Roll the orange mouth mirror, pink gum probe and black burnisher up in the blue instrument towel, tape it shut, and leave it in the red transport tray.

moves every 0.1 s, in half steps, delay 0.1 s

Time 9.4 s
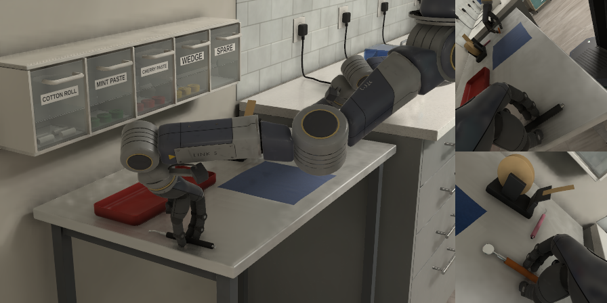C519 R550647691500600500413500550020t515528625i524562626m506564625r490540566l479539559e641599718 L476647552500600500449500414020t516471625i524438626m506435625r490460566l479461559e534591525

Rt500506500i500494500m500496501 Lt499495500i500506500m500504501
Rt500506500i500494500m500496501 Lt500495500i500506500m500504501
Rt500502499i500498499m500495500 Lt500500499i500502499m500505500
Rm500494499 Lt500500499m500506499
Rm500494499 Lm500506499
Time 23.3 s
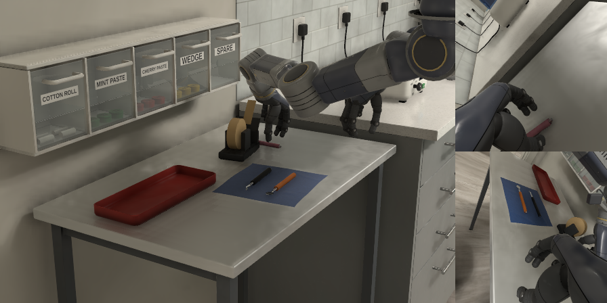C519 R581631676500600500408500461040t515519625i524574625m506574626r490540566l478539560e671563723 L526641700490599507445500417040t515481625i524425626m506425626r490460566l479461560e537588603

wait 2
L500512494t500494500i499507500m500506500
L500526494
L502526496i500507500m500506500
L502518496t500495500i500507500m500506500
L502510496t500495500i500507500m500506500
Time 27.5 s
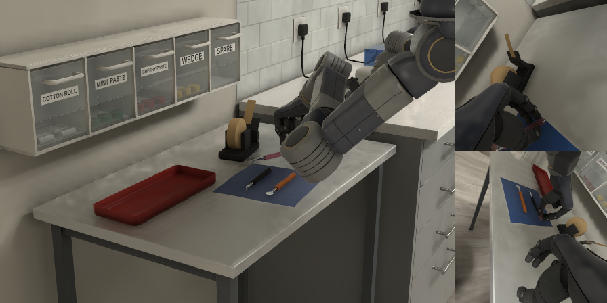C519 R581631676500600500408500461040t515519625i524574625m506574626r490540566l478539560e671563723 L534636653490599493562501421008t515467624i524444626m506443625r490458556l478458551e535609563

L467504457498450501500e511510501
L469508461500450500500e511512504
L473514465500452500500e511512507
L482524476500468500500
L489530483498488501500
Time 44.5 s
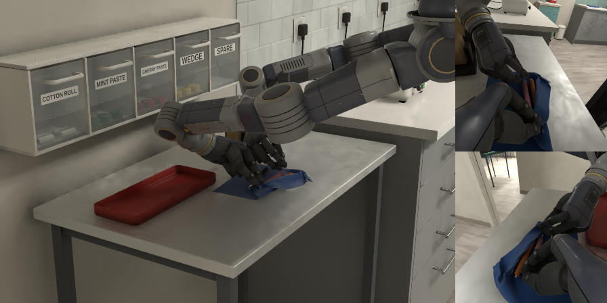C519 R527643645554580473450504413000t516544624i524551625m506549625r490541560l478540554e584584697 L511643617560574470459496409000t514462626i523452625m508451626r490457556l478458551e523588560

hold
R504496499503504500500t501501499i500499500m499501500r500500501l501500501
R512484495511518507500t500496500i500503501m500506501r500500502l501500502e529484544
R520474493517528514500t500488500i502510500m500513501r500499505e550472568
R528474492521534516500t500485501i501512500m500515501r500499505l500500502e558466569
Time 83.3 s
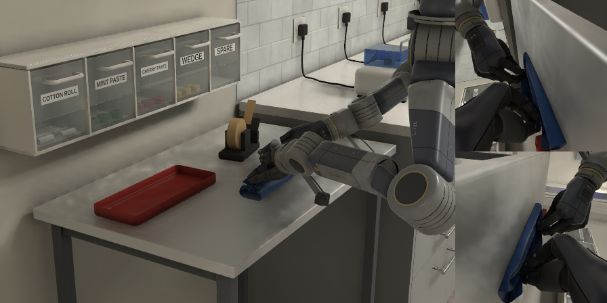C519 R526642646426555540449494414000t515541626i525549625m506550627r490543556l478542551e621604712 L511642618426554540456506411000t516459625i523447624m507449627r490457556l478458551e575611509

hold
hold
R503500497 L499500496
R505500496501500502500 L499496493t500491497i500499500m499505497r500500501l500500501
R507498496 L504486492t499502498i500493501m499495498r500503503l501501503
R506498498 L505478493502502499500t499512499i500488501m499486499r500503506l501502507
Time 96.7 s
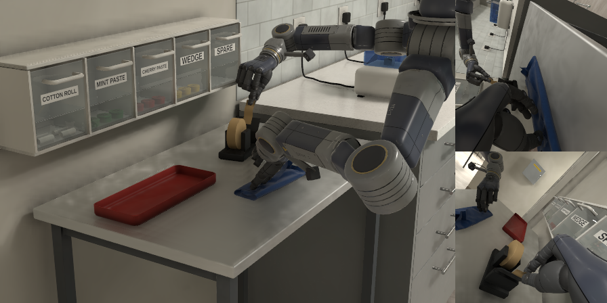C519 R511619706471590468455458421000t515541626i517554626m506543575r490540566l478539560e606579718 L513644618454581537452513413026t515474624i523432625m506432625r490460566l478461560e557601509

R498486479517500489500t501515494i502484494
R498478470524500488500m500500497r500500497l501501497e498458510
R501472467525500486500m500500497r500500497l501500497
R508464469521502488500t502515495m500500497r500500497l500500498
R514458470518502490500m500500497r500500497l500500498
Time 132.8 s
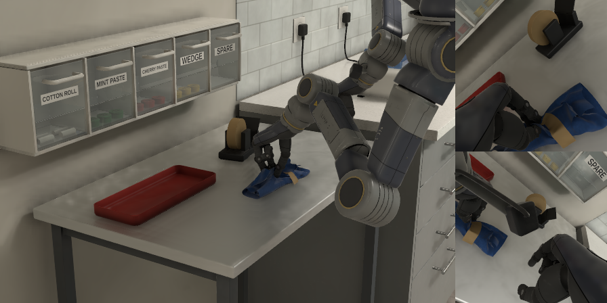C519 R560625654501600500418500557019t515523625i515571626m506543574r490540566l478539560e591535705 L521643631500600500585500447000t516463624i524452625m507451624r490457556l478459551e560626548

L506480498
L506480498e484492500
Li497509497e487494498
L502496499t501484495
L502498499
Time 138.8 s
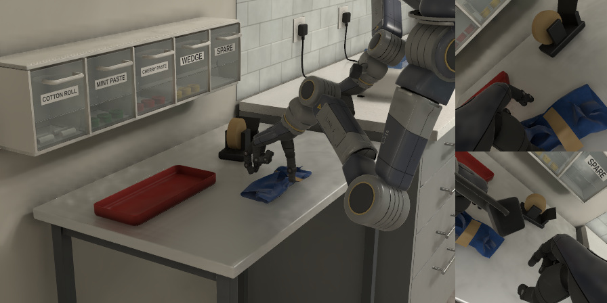C519 R560625654501600500418500557019t515523625i515571626m506543574r490540566l478539560e591535705 L521642628497600502584503446086t515504625i523404627m506403626r490460566l479461559e564628546

L504500499
hold
hold
L509504495t500497500i500496499m500504500
L515508493t500489500i500504499m500511500
L513514494t500489500m500511500
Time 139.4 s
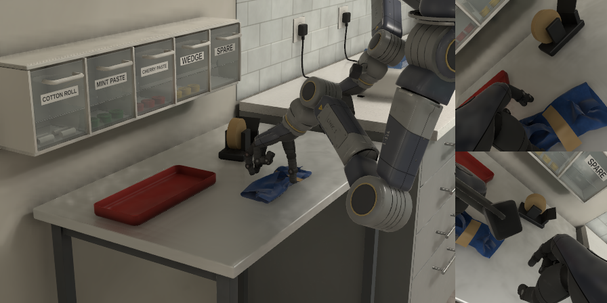C519 R560625654501600500418500557019t515523625i515571626m506543574r490540566l478539560e591535705 L522643627498600502584503446085t515504625i523403627m506404626r490460566l479461559e566628545

L510518497t500490500i500506499m500512500
L504518499t500490500i500506499m500512500
L502514499t500490500i500508500m500512500
L502506499t500491500i500509500m500513500
R502500499 Lt500490500i500510500m500513500
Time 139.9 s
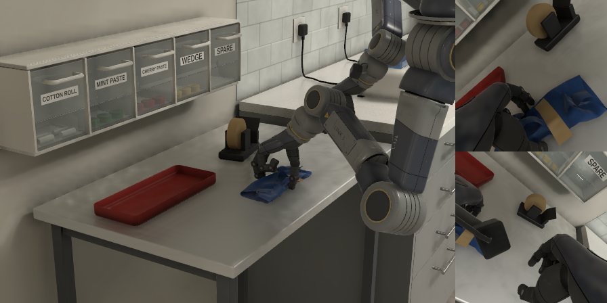C519 R560624654501600500418500557019t515523625i515571626m506543574r490540566l478539560e591535705 L524646627498600502584503446057t515490625i523413626m506423626r490460566l479461559e572630545

Lt500490499i500509499m500506499
Lt500490499i500511499m500506499
Lt500489499i500513499
Lt500496500i500511500
Lt500495500i500499500m500504499
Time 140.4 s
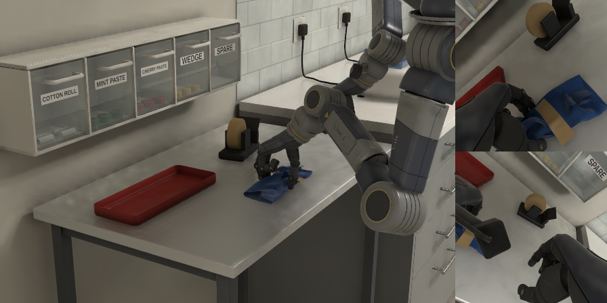C519 R560625654501600500418500557019t515523625i515571626m506543574r490540566l478539560e591535705 L524647627498600502584502446041t515486625i523429625m506431626r490460566l479461559e571630545

L500506500t500489499i500501499m500507498r500499498l500500498
Lt500485498i500502499m500508497r500500497l501500497
hold
Lr500500497l501499497
Lr500500497
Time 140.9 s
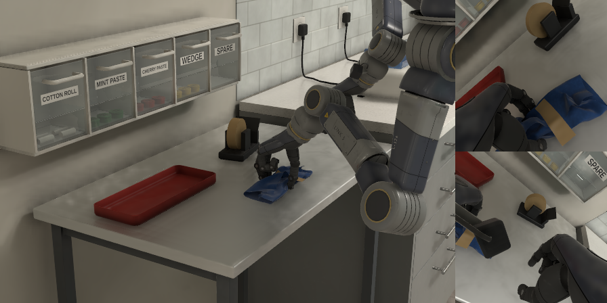C519 R560625654501600500418500557019t515523625i515571626m506543574r490540566l478539560e591535705 L524647627498600502584503446040t515486625i524430625m507432626r490460563l479461557e571630545

Ll500500498
Lr500500497l500500498
Ll500500498
Lr500499497l500499498
Ll500499498
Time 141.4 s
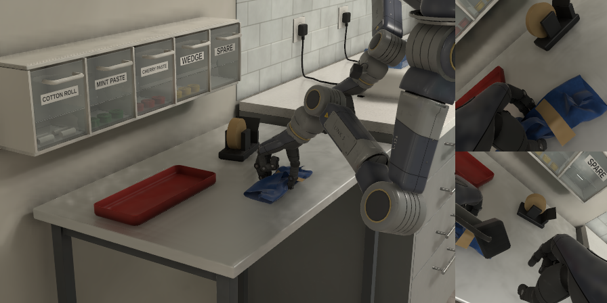C519 R560625654501600500418500557019t515523625i515571626m506543574r490540566l478539560e591535705 L524647627498600502584503446040t515486624i524430625m507432626r491460558l479460553e571630545

hold
Lr499499499l500499499
Lr499499499
hold
Lm499508498r500499499
hold
Lr500499499
hold
L502506499499500498500
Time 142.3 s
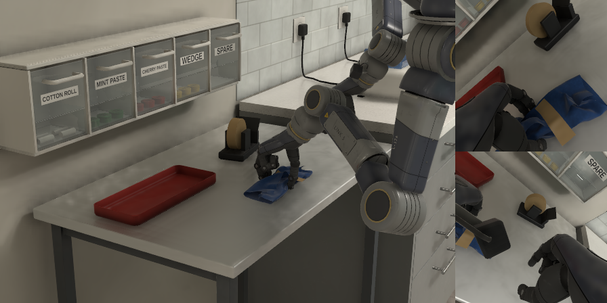C519 R560625654501600500418500557019t515523625i515571626m506543574r490540566l478539560e591535705 L524647627498600502584503446040t515486624i524430625m506432626r490457556l478459551e571630545

L503506497496500495500
L502506499496500495500
hold
L503506497
hold
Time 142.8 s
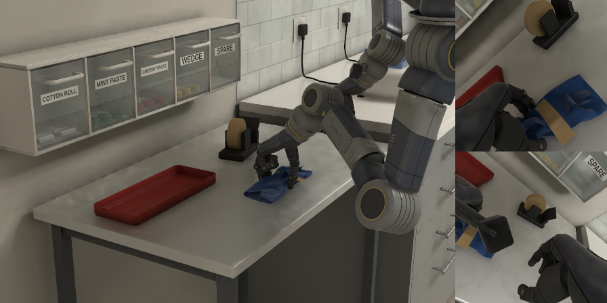C519 R560625654501600500418500557019t515523625i515571626m506543574r490540566l478539560e591535705 L524647627500600500584500446039t516486624i524430625m506432626r490457556l478459551e569629545

hold
hold
hold
hold
hold
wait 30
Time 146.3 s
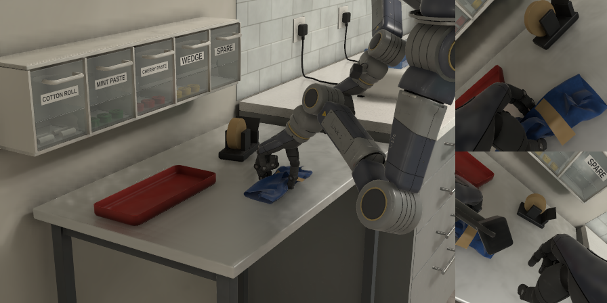C519 R560625654501600500418500557019t515523625i515571626m506543574r490540566l478539560e591535705 L524647626500600500584500446039t516486624i524430625m506432626r490457556l478459551e570630545

hold
hold
hold
hold
hold
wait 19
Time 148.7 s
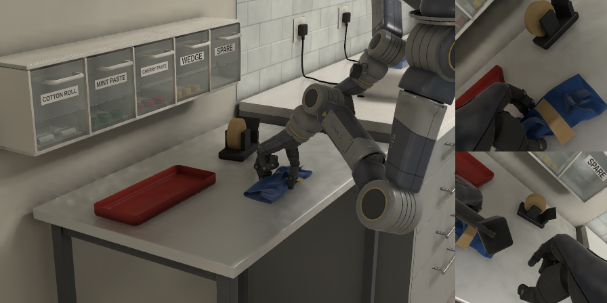C519 R560625654501600500418500557019t515523625i515571626m506543574r490540566l478539560e591535705 L524647626500600500584500446039t516486624i524430625m506432626r490457556l478459551e570630545

hold
hold
hold
hold
hold
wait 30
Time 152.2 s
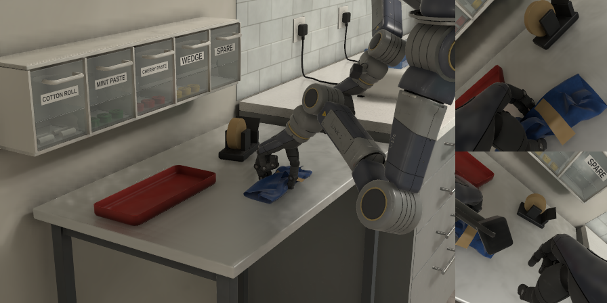C519 R560625654501600500418500557019t515523625i515571626m506543574r490540566l478539560e591535705 L524647626500600500584500446039t516486624i524430625m506432626r490457556l478459551e570630545

hold
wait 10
L502502499
L502498499500500500500
L502492499
L502488499
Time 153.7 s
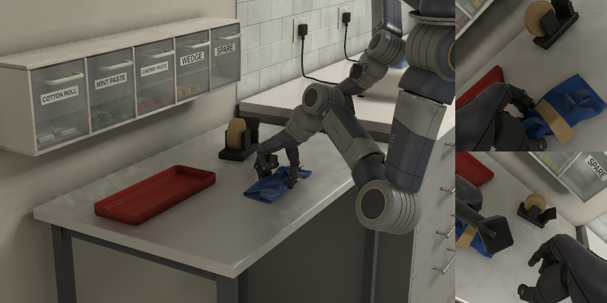C519 R560625654501600500418500557019t515523625i515571626m506543574r490540566l478539560e591535705 L524646626500600500584500446039t516485624i524430625m506432626r490457556l478459551e569630545

L503482500
L503480500i499504499m500509497
Lt500491499
L502496499t500491499m500508498
Lt500495499i500503500m500504499
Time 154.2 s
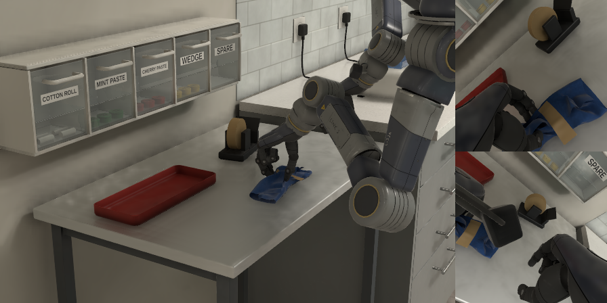C519 R560625654501600500418500557019t515523625i515571626m506543574r490540566l478539560e591535705 L524643627500600500584500446021t515473623i523434624m506440624r490457556l478459551e566629546

Lt500496499i500503500m500503500
Lt500496500i500503500m500503500
Lt500497500i500503500m500503500
Lt500497500i500503500m500503500
Lt500497500i500504500m500504500
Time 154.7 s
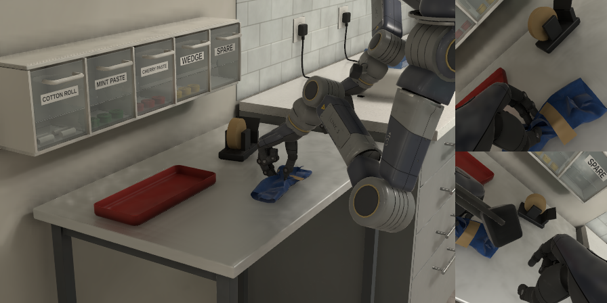C519 R560625654501600500418500557019t515523625i515571626m506543574r490540566l478539560e591535705 L524643626500600500584500446011t516468623i523438624m506445624r490457556l478459551e566629546

hold
L502508499t500499500
L502516499t500501500r500500501l500500501
L503516497t500502501m500500501r500501502l500500502
L504516499t500503501i501499501r500501503l501501503
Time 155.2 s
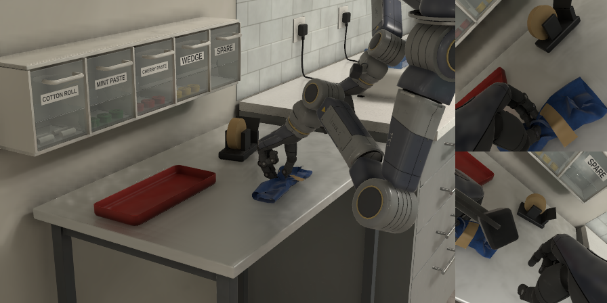C519 R560624654501600500418500557019t515523625i515571626m506543574r490540566l478539560e591535705 L524644626499600501584501446005t516465622i523442624m506448624r490457557l478459551e568629546

L503518500t499504501r500501504l501501503
Ll501501503
Lr500501503
Ll500501502
Lt500504502r500501502l500501502
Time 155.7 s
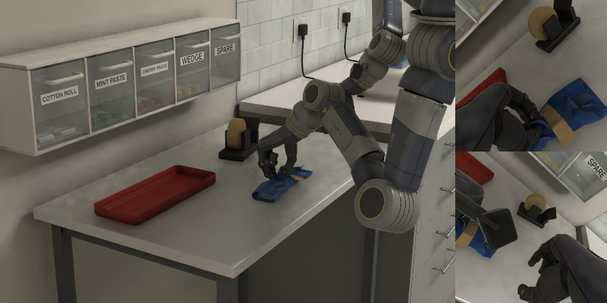C519 R560625654501600500418500557019t515523625i515571626m506543574r490540566l478539560e591535705 L523644627499600501584502446005t515466623i523442624m506449624r490459562l479460556e569629546

Lt500502501r500500502
L504510499t500498500i500501500m500501500r500500501
L507502502t501493498i499504499m500504498r500499498l500499498
L508498504t501489497i499506499m499506498r500500497l501499498
L508496504i499505499l501499498
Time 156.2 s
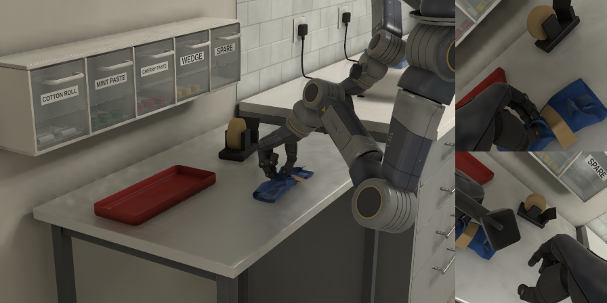C519 R560625654501600500418500557019t515523625i515571626m506543574r490540566l478539560e591535705 L524644627500600500584500446000t516463622i523444624m506451623r490459562l478460556e568629546

L508496501t500491498m499505498r500500497l501499498
L507496499i500504499m500506498l500500498
Lt500492497r500499497l500500498
Lt500491497m500507497l500500498
Li499504499r500499498l500499498
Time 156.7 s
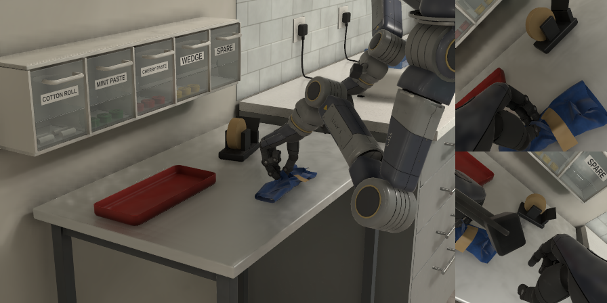C519 R560624654501600500418500557019t515523625i515571626m506543574r490540566l478539560e591535705 L525643627500600500584500446000t517461622i523447624m506451625r490459558l479460553e567629546

Lt500490497m499507497
L503500500i499504499r499499499l500499499
Li499505498m500508496r499499499
Lt500489496
hold
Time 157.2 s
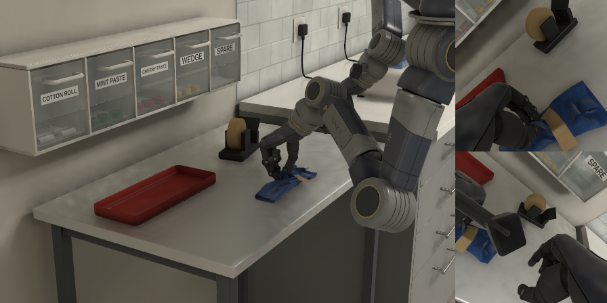C519 R560625654501600500418500557019t515523625i515571626m506543574r490540566l478539560e591535705 L525643627500600500584500446000t517461623i523447624m507452625r490457556l478458551e567629547

Lt499488496i499506498m498508496
hold
L502496499
L503488500500498500500
L503482500m497509496
L500476500
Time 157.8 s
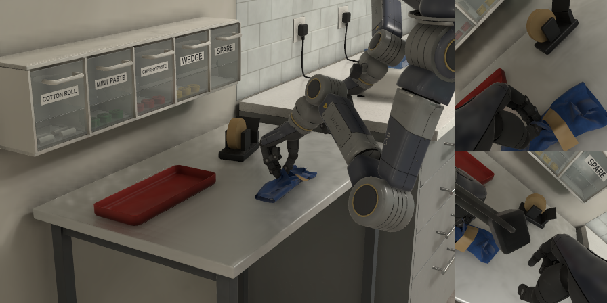C519 R560625654501600500418500557019t515523625i515571626m506543574r490540566l478539560e591535705 L525642628500600500584500446000t518461623i524448625m508452625r490457556l478458551e566629547

L500472500
L502472499t500488496e469486503
L502474499
L502476499
L503482500
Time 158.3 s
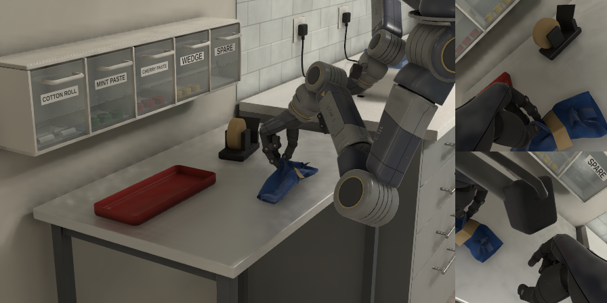C519 R560625654501600500418500557019t515523625i515571626m506543574r490540566l478539560e591535705 L525635627500600500584500446000t517460623i524447625m504457624r490457556l478458551e559626548

hold
hold
hold
hold
hold
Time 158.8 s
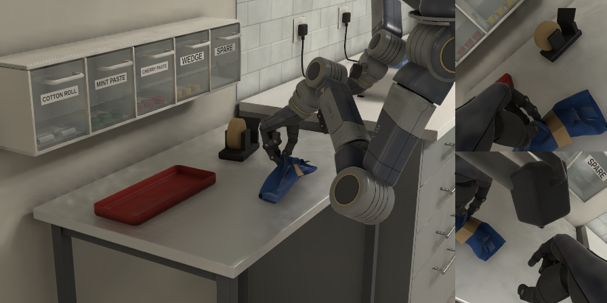C519 R560625654501600500418500557019t515523625i515571626m506543574r490540566l478539560e591535705 L525633628500600500584500446000t517460623i524447625m504457624r490457556l478458551e558625549

hold
hold
L502490499
L502484499
L503480500
L502478499
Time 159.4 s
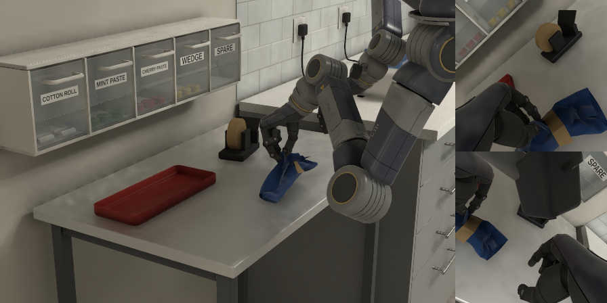C519 R560625654501600500418500557019t515523625i515571626m506543574r490540566l478539560e591535705 L525631627500600500584500446000t517460623i524447625m504457624r490457556l478458551e556625549

L502478499
L503478500
L503486500
L502494499
L502498499
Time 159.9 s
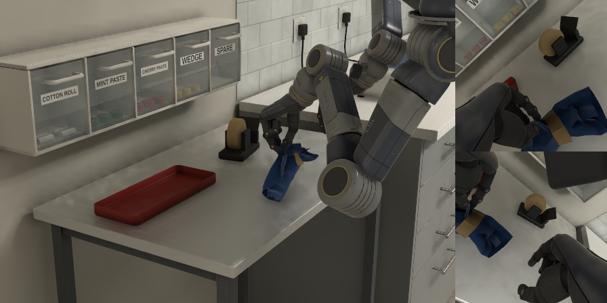C519 R560625654501600500418500557019t515523625i515571626m506543574r490540566l478539560e591535705 L525627628500600500584500446000t517460623i524447625m504457624r490457556l478458551e552622551

hold
hold
hold
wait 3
L490488495
L477478491
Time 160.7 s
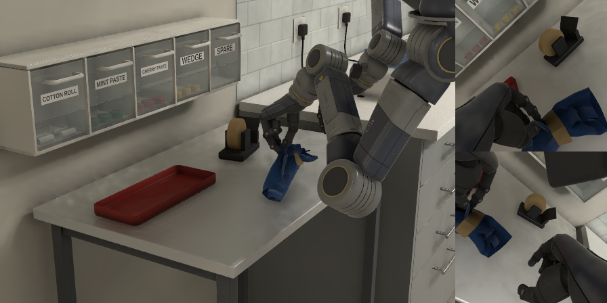C519 R560625654501600500418500557019t515523625i515571626m506543574r490540566l478539560e591535705 L525627627500600500584500446000t517460623i524447625m504457624r490457556l478458551e552622551

L458474488
L446476486
L439476484
L436478483e470474486
L432482482
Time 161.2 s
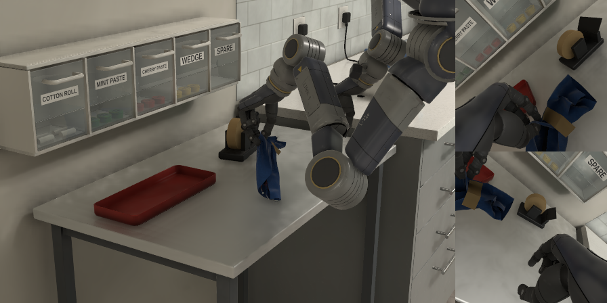C519 R560625654501600500418500557019t515523625i515571626m506543574r490540566l478539560e591535705 L511620624500600500584500446000t517460623i524447625m504457624r490457556l478458551e546618550

L429486481
L429490481
L428494480
L425498480
L425498480
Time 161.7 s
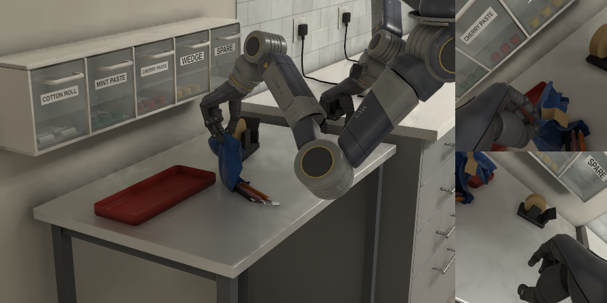C519 R560625654501600500418500557019t515523625i515571626m506543574r490540566l478539560e591535705 L491618619500600500584500446000t517460623i524447625m504457624r490457556l478458551e540612547

L426498481
L428496480e478472495
L429496481
L426498481
L430498483
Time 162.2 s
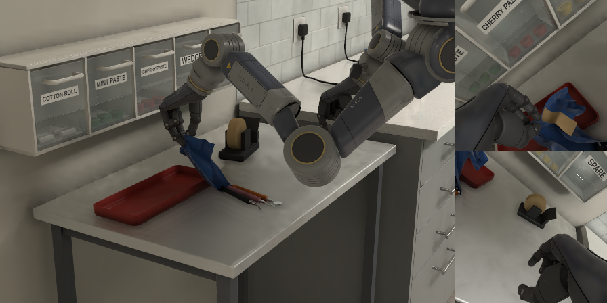C519 R560625654501600500418500557019t515523625i515571626m506543574r490540566l478539560e591535705 L469617613500600500584499446000t517460623i524447625m504457624r490457556l478458551e534605546

L439498484
L451500486
L463502490
L482500494
L499500498
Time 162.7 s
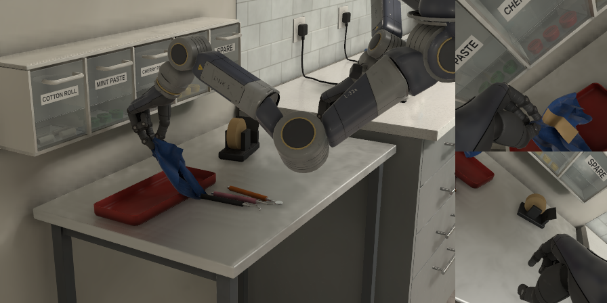C519 R560625654501600500418500557019t515523625i515571626m506543574r490540566l478539560e591535705 L455618610500600500584500446000t517460623i524447625m504457624r490457556l478458551e529599548

hold
hold
hold
hold
hold
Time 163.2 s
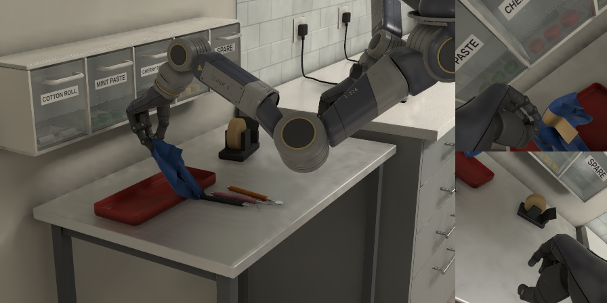C519 R560625654501600500418500557019t515523625i515571626m506543574r490540566l478539560e591535705 L455618610500600500584500446000t517460623i524447625m504457624r490457556l478458551e529599548

L504498502
hold
hold
hold
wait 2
Re503518513
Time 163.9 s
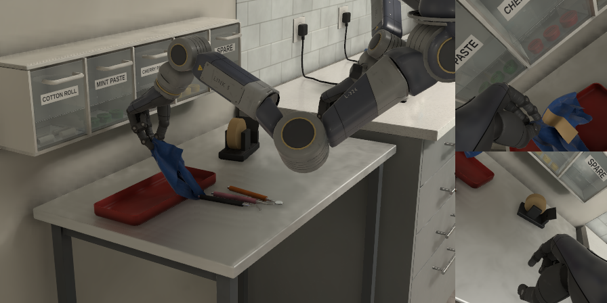C519 R560625654501600500418500557019t515523625i515571626m506543574r490540566l478539560e591535705 L455618610500600500584500446000t517460623i524447625m504457624r490457556l478458551e529599548

Re506550526
Re510574533
Re513584534 L501498502
Re514586525
Re515586521 L503498500
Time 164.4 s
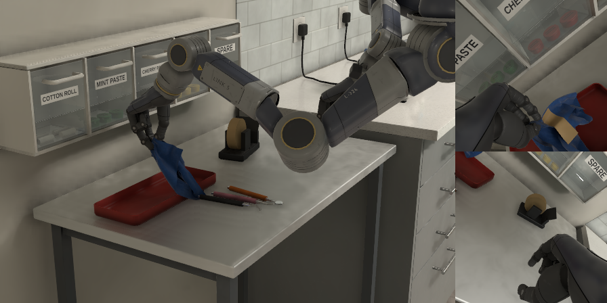C519 R560625654501600500418500557019t515523625i515571626m506543574r490540566l478539560e592549711 L455618610500600500584500446000t517460623i524447625m504457624r490457556l478458551e529599548

Re519588516
Re521590509
Re521586503
Re521582498
Re522578492
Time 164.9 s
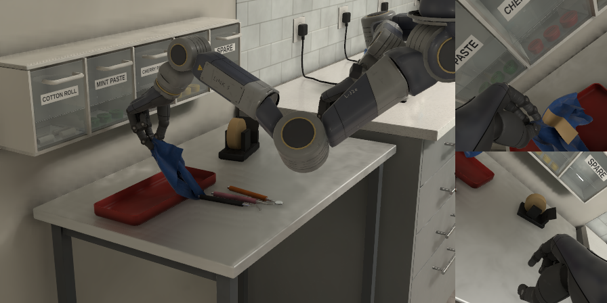C519 R560625654501600500418501557019t515523625i515571626m506543574r490540566l478539560e597573715 L455618610500600500584500446000t517460623i524447625m504457624r490457556l478458551e529599548

Re524580485
Re526580481
Re526574475
R503500503500494503500e531548490 L503490503
R503500510500480506500e543504523 L501476507
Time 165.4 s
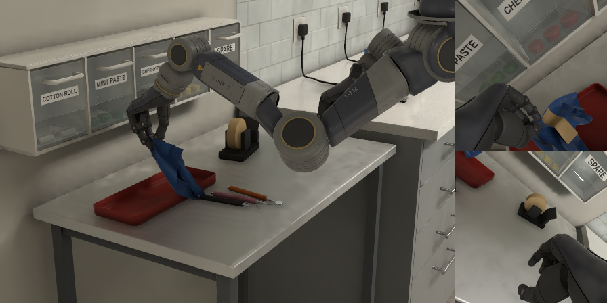C519 R560625654501600500418500557019t515523625i515571626m506543574r490540566l478539560e604595710 L455618610500600500584500446000t517460623i524447625m504457624r490457556l478458551e530599548

R504500517500470506500e559480545 L503464516
R504500520498466507500e571476547 L512460524
R504502517498466507500e580486539 L530468532
R504500517499466508500e587496529 L551478541
R504498517499466508500 L565488549
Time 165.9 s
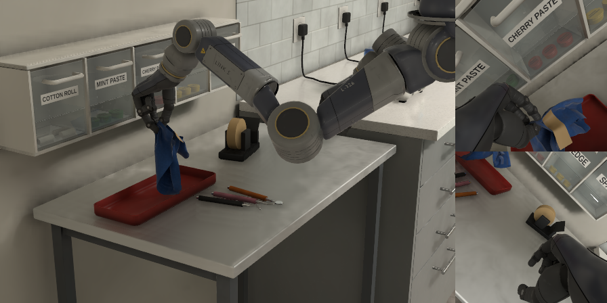C519 R560625658495600499405496531019t515523625i515571626m506543574r490540566l478539560e620593719 L459610616500600500584500447000t517460623i524447625m504457624r490457556l478458551e527595550

R504500517498466507500 L570492551e503508516
R504502517498466507500 L571492550e501504517
R503502519498466507500 L573494546
R501500517498466507500 L575494542
R501500517498468507500 L575494536
